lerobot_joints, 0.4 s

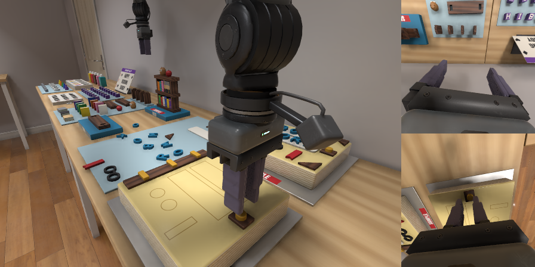R joints 66 89 -113 86 -43 2 -13, 257 -633 88, 0 0 -100, -98 -19 0, 25. L joints -48 129 19 110 -49 12 138, 429 405 267, 0 0 -100, 0 100 0, 94. Torso joints 772. Base. Camera 89 -811 287, 45 80 -39, 87 -50 -1
{"right_j1.pos": 65.8, "right_j2.pos": 89.2, "right_j3.pos": -112.9, "right_j4.pos": 86.4, "right_j5.pos": -43.0, "right_j6.pos": 2.4, "right_j7.pos": -12.6, "right_grip.pos": 26, "left_j1.pos": -48.2, "left_j2.pos": 128.8, "left_j3.pos": 18.9, "left_j4.pos": 110.3, "left_j5.pos": -48.5, "left_j6.pos": 11.8, "left_j7.pos": 137.6, "left_grip.pos": 100, "t1.pos": 772.1, "forward.pos": 0.0, "left.pos": 0.0, "turn_left.pos": 0.0}

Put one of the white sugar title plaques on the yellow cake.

{"right_j1.pos": 75.2, "right_j2.pos": 84.1, "right_j3.pos": -115.7, "right_j4.pos": 93.8, "right_j5.pos": -49.6, "right_j6.pos": -4.1, "right_j7.pos": -2.9, "right_grip.pos": 62, "left_j1.pos": -48.0, "left_j2.pos": 128.8, "left_j3.pos": 18.9, "left_j4.pos": 110.4, "left_j5.pos": -48.6, "left_j6.pos": 11.9, "left_j7.pos": 137.6, "left_grip.pos": 100, "t1.pos": 771.2, "forward.pos": 0.0, "left.pos": 0.0, "turn_left.pos": 0.0}
